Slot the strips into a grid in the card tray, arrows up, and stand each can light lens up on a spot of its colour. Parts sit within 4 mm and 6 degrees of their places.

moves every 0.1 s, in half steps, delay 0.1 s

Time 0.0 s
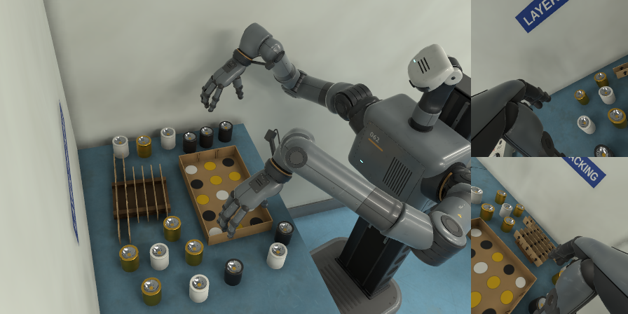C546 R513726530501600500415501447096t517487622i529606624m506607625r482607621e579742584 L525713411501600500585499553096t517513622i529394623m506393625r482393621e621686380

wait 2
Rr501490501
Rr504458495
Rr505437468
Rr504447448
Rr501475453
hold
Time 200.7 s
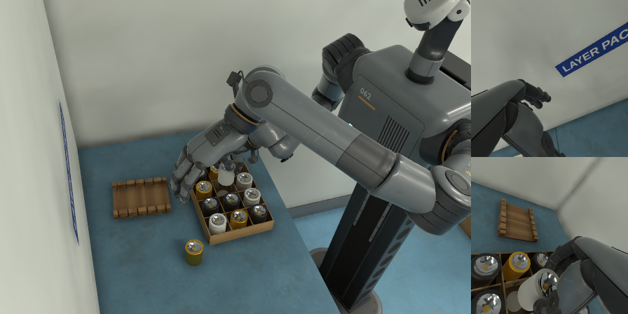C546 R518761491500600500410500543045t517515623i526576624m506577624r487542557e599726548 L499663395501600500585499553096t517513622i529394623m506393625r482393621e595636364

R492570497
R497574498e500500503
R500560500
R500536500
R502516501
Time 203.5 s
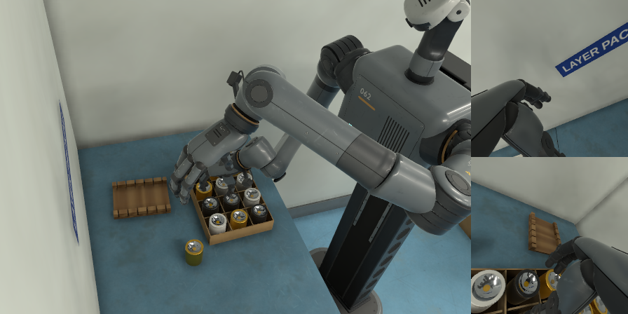C546 R509766467500600501403500526062t517507624i527586625m506586625r487540567e583733534 L499663395501600500585499553096t517513622i529394623m506393625r482393621e595636364

R469502404498476499500
R470500405497476500500
R470502405497476500500
R469502410500478500500
R475502419500482500500e453492450
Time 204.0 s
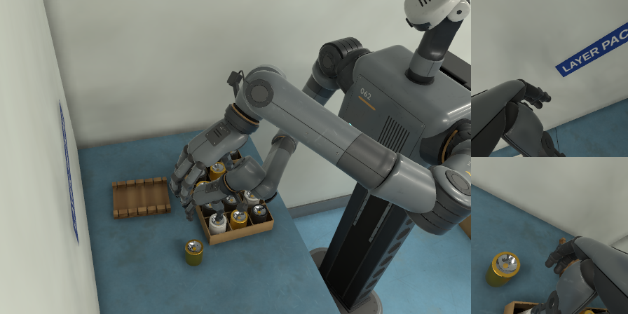C546 R500767442500600501400500504062t517507624i527586625m506586625r487540567e568734518 L499663395501600500585499553096t517513622i529394623m506393625r482393621e595636364

R480500438499490502500
R487500459497496500500
R496500479
hold
hold
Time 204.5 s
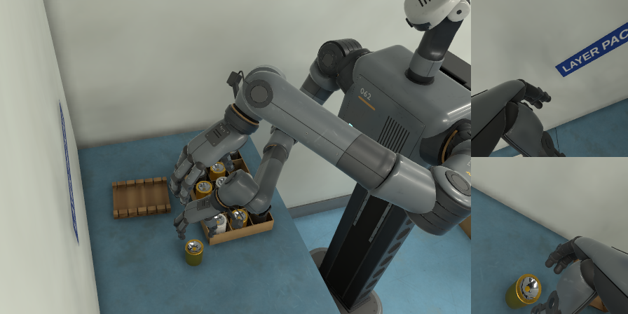C546 R497767431500600500400500499062t517507624i527586625m506586625r487540567e563733511 L499663395501600500585499553096t517513622i529394623m506393625r482393621e595636364

hold
hold
hold
R500496500 L500496500
R500484500e499484502 L500484500e500484500
R500466500e499466502 L502466501e500466500
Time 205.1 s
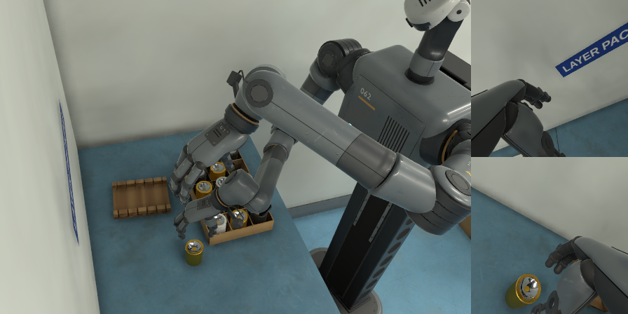C546 R497765432500600500400500499062t517507624i527586625m506586625r487540567e563732511 L499662395501600500585499553096t517513622i529394623m506393625r482393621e595635364

R500454500e500456500 L502452501e500456500
R502446501e498456499 L502446501e499452502
R502450501e500458500 L500452500e499456502
R500456500e500458500 L500456500e500458500
R500460500e500458500 L500460500e500458500
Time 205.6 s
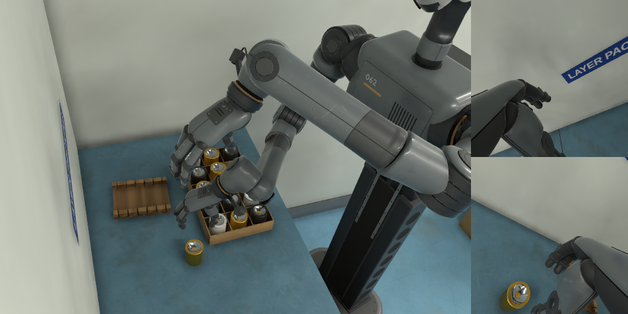C546 R497752432500600500400500499062t517507624i527586625m506586625r487540567e563720511 L499649395501600500585499553096t517513622i529394623m506393625r482393621e595622364

R500464500e500458500 L500464500e501460498
R500474500e502462501 L500474500e501466496
hold
hold
hold
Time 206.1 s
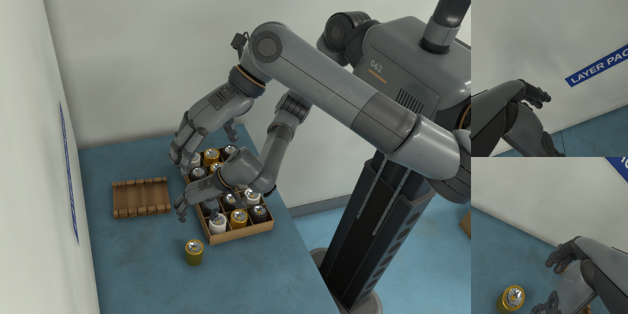C546 R497747432500600500400500499062t517507624i527586625m506586625r487540567e563713511 L500644395501600500585499553096t517513622i529394623m506393625r482393621e595616364

hold
L500498500
R500506500
R500530497500498500500
R499558492
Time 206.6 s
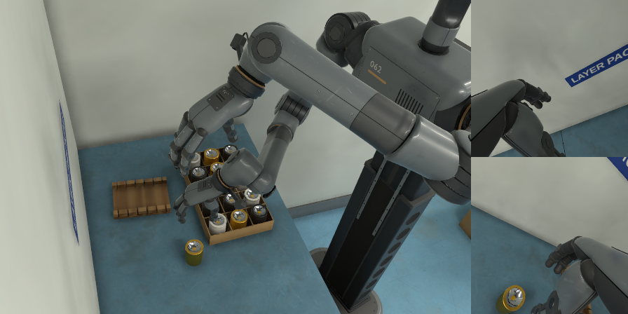C546 R497750431500600500400500498062t517507624i527586625m506586625r487540567e563713511 L499643395501600500585499553096t517513622i529394623m506393625r482393621e595616364

R497584488502498501500
R496594486502496501500
R496580489499496502500
R498552493
R500524497
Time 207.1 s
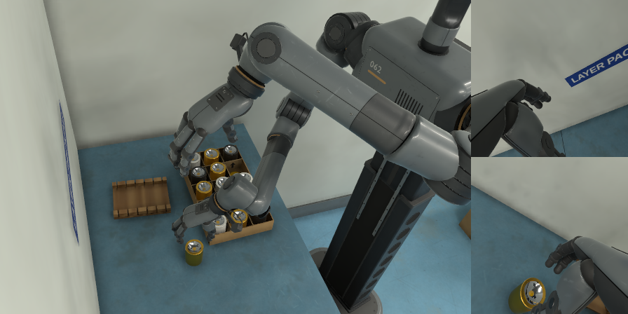C546 R496770429500600500400500496062t517507624i527586625m506586625r487540567e564714508 L499643395501600500585499553096t517513622i529394623m506393625r482393621e595616364

hold
hold
hold
R502520501
R503538502
